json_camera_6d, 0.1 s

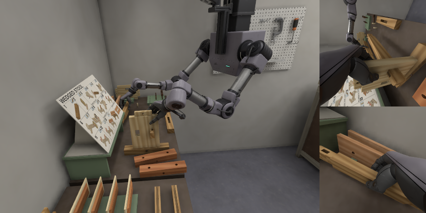R -269 18 1337, 6 99 15, -100 6 -2, 26, tips 16 25 124, 22 67 125, 5 67 125, -12 66 122, -32 65 109. L -42 75 887, -67 69 28, 0 37 -93, 18, tips 15 -29 124, 22 -63 125, 5 -63 125, -12 -62 121, -31 -59 109. Base. Camera 1416, -5 -91 -40
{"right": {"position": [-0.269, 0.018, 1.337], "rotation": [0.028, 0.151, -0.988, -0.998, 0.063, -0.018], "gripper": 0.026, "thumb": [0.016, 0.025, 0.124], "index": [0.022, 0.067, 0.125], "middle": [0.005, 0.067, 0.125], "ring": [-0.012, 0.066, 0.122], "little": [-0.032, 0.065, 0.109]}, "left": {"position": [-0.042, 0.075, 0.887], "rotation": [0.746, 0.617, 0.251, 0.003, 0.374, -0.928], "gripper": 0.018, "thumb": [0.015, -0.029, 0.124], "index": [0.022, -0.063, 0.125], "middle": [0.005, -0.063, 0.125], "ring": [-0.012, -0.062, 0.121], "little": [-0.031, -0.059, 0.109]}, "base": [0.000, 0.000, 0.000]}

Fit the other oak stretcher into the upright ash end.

{"right": {"position": [-0.273, -0.025, 1.337], "rotation": [0.029, 0.150, -0.988, -0.998, 0.065, -0.019], "gripper": 0.011, "thumb": [0.018, 0.057, 0.112], "index": [0.021, 0.051, 0.120], "middle": [0.005, 0.058, 0.122], "ring": [-0.012, 0.061, 0.121], "little": [-0.033, 0.064, 0.109]}, "left": {"position": [-0.042, 0.074, 0.887], "rotation": [0.746, 0.616, 0.253, 0.003, 0.376, -0.926], "gripper": 0.003, "thumb": [0.019, -0.055, 0.115], "index": [0.021, -0.048, 0.119], "middle": [0.005, -0.055, 0.121], "ring": [-0.012, -0.058, 0.119], "little": [-0.031, -0.059, 0.109]}, "base": [0.000, 0.000, 0.000]}
